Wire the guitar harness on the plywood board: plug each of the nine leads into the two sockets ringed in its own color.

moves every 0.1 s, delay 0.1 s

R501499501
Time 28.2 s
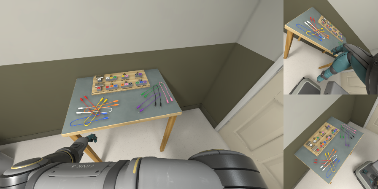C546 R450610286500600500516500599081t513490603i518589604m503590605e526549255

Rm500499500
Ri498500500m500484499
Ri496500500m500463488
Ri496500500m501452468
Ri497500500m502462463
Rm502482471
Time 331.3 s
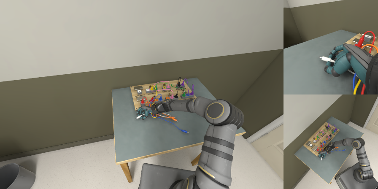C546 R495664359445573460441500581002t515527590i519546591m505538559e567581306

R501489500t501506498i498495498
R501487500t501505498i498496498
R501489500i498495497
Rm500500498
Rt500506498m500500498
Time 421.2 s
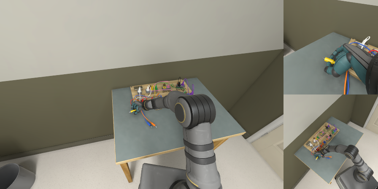C546 R484659367448583479462500592003t515526590i516546592m505538553e536567300

R506466504504498498500
R509450506506497496500
R513434509508496494500
R516424511510494492500
R520420514512493490500
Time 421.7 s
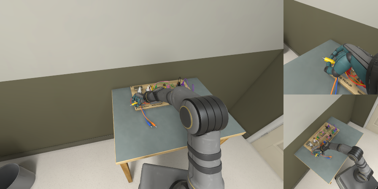C546 R487643369452586482459496591003t515526590i516546592m505538552e536560292

R524420516514492489500
R529422519516492487500i501495497
R533427521517491485500t500504498i501494496
R537439523517491484500t500505497i501493495
R538452523515491485500t500506497i501492495
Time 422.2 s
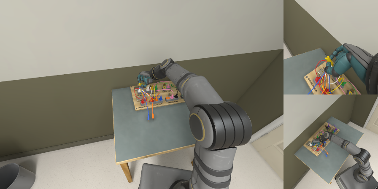C546 R500606378473596500445484582003t515526590i516546592m505538552e537554282

R532468519512493488500t501507497i502491495
R524481514508495492500t501508496i502490494
R513491507505497496500
Rt501510496i502488494
hold
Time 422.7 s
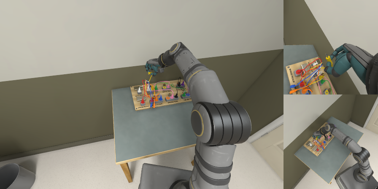C546 R511595385486598512436482574002t515527590i516546591m505537552e539555284

hold
hold
hold
hold
hold
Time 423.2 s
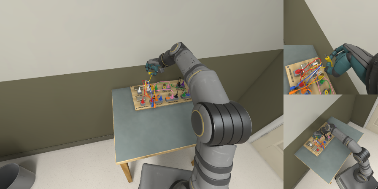C546 R511595385486598512435482574002t514526590i517545593m505537552e539555284

hold
hold
hold
hold
hold
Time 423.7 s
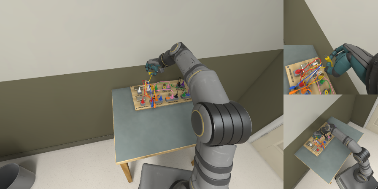C546 R511595385486598512435482574002t514526590i517545593m505537552e539555284

R503500494500498498500
R506501487500495495500
R511503476500488491500
R515505467499481487500
R518508463499474483500
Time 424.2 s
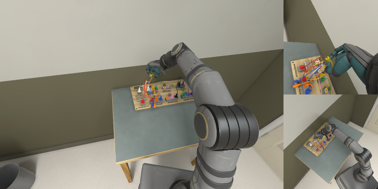C546 R514596380492599512428486568002t514526590i517545593m505537552e540553281

R519510464498469481500
R519513469498466482500t503510495i501489491
R518515474497464484500
R518517480497463486500
R518519485496462488500
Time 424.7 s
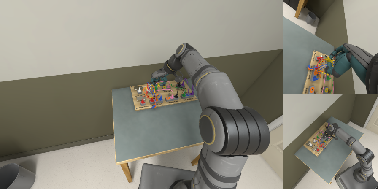C546 R522602365513599511404510525002t513527590i517545593m505537552e541552278

R518522490496462491500
R518524494495461494500e499514527
R519526497494461497500
R519529499493461499500
R521533501493461502500
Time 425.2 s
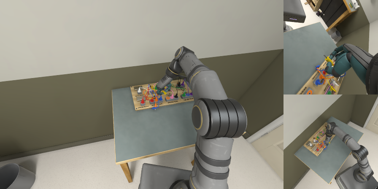C546 R530612362517598513408520466002t514527590i517545592m505537552e541557288

R522538503493462505500t504510496i501489492
R525545504492463508500
R526550504492465510500
R526553504493472510500
R523551503495480508500t501507498i501492495
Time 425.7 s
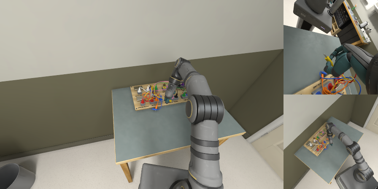C546 R539631363500600507440506420002t516526590i516545592m505537552e545570304

R518541502497489505500t501504499i501495497
R511527501499495502500
R506514500
Ri500494496
R501501500
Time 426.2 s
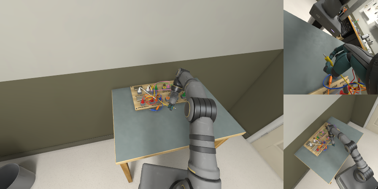C546 R545645363493600503451499413003t516526591i517545592m505537552e549581311

hold
hold
hold
hold
R503500499499498498500
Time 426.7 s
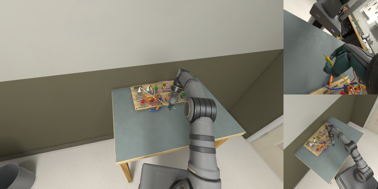C546 R545645364494600503451500413003t516525591i516545592m505537552e549581311

R507501497498496495500
R511503496496493491500
R514505495495491488500
R516506494494489486500
R516506494494489485500
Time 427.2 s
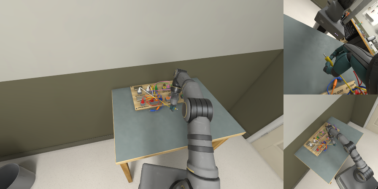C546 R549647362505600498459500409003t516525591i516545592m505537552e548583312

R516505494494489485500t499505498i501495497
R516505494495489485500
R517505494496488485500
R517505495497488485500
R517506495497488485500
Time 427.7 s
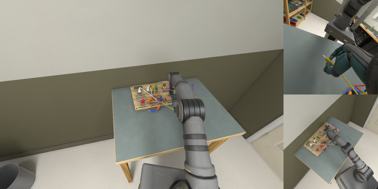C546 R557649359528596493476500403003t515526591i516545592m505537552e543585313

R516506496497489485500
R514505497498491487500e486500499
R511504497499493490500t500506497i501494497
R507502498t500507497i501493496
R504500499500498498500t501508496i502492495
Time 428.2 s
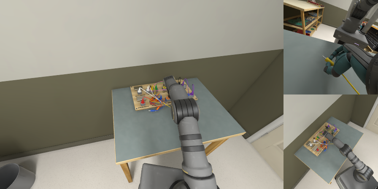C546 R563652358547588495490500401003t515526591i516545592m505537552e538585313

Rt501509496i502491495
Rt501510495i501490493
R502500499500500500500t501511495i499489492
hold
R501500499i502489493
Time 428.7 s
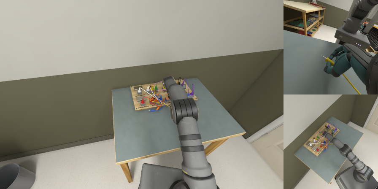C546 R563651358548588496491500400002t515526590i516545592m505537552e537585313

hold
R501500499500500500500
R504502498500498498500
R507504497500496494500
R511505496500493490500
R514505497500491487500
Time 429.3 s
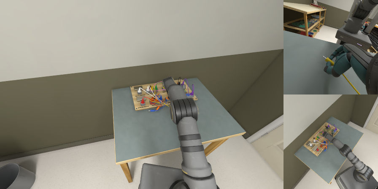C546 R564652358551586497493500400002t515526590i516545592m505537552e536585313

R516506498500489486500
R517506498501489486500
R516506498501491488500
R513504498501493490500
R509503498
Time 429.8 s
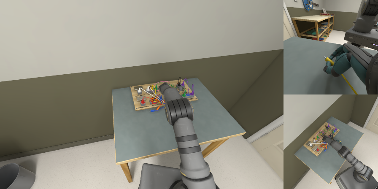C546 R570654357565576505507500400003t516526590i516545592m505537552e532584312

hold
hold
hold
hold
Rt499510496i503488492
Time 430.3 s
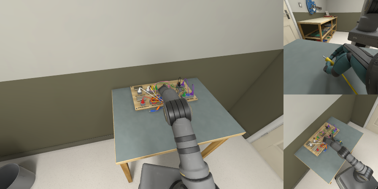C546 R572655357570571508512500401003t516526590i516545592m505537552e531584312

hold
hold
hold
hold
R508503496500500502500
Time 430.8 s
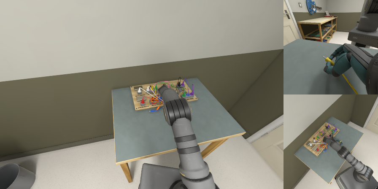C546 R572655357570571508512500401003t516526590i516545592m505537552e530584312

R514506492500500504500
R520508490
R521508489
R520508489
R517508491
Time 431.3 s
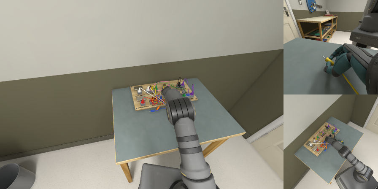C546 R577657355568573508512500401003t515526590i516545592m505537552e533582311

R512509494
R508511496
R504513498
R502513499
R501510499
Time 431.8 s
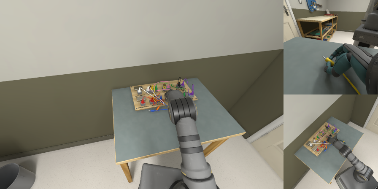C546 R582661352568573508512500401002t515526590i516545592m505537552e534583312

R501508499
hold
hold
hold
Rt499507498i502491494
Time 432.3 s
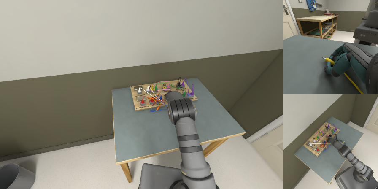C546 R582664352568573508512500401002t516526590i516545592m505537552e534585313

Rt500503499i501497498
Rt500499500i500501500
Rt500499500i500501500
Rt500498500i500501500
Rt499497500i499502500
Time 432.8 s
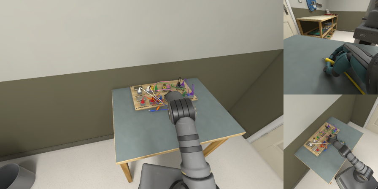C546 R582664352568573508512500401004t516525590i516546592m505537552e534585313

Rt499494500i499508500m500500502
Rt498490500i498516499m500499505
Rt498491500i498517499m500499507
Rt498495500i498514499m500499506
R501500500i498508499m500500505
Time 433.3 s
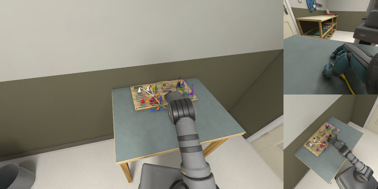C546 R582664352568573508512500401019t515516590i514558591m505536557e534585313

R500496500t499504500i500499501m500500504
R497491500
R487484499500501499500t500504500
R478480497500502498500t500501500i500499500
R471481496500503498500t501504499i501495499m500500498
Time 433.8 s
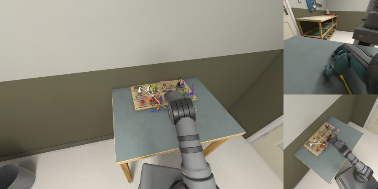C546 R580661352568573508512500401019t513518590i514562591m505536562e534583312

R470486496500503498500t500499500i500498500m500501500
R476492497500502498500t500501500i500498500
R483496498t500505499i500495499m500500499
Rt500501500i500499500m500500501
R497499499i500501500
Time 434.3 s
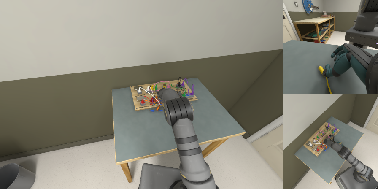C546 R569656351570571506509500400016t514519590i514559591m505537562e529580310

Rm500500501
Ri500502501
hold
R501500500t500502500i500498500
R503501502500502500500
R505503504500504500500i500498500
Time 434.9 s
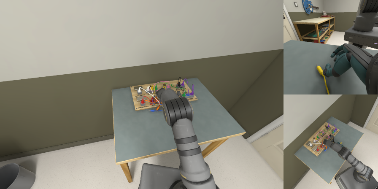C546 R568656351570571506508500400015t514520590i514559592m505537563e529580309

R507506507500510499500t500502499i500497499
R508508509500515499500t501506498i501494498m500500497
R509509509500519499500t501500500i500499500m500500499
R509509508500520499500i500501501m500500501
R507509506500519499500m500500502
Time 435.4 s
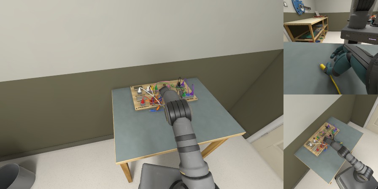C546 R570658353571570494492500400008t514525589i515554590m505537561e533589314

R506509505500515499500t500498501
R505510504500510499500
R504511503
R503510502500502500500
R502508501500501500500
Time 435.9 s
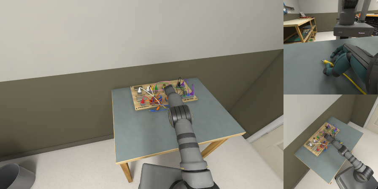C546 R573662355570569480472500404012t515522590i515556592m505537563e539602319

R501505501
hold
Rt499500500
hold
Ri499501501
Rt499502501i499498501
Rt500505500i500496500
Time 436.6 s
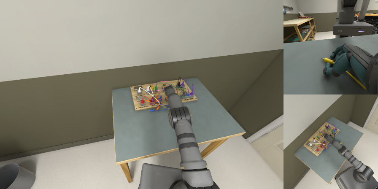C546 R573664355570569478470500404012t515522590i515556591m505537563e540605319

hold
Ri500495500
Ri500496500
R501502500t499502500i500496501
Rt499497500i500496501
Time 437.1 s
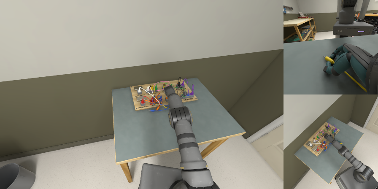C546 R573664355569569478470500404006t516526590i515552591m505537563e540605319

Ri500496501
Rt499501499i500499499
Rt500507497i501495497m500500497
Rt501511496i502492495
Rt500511496
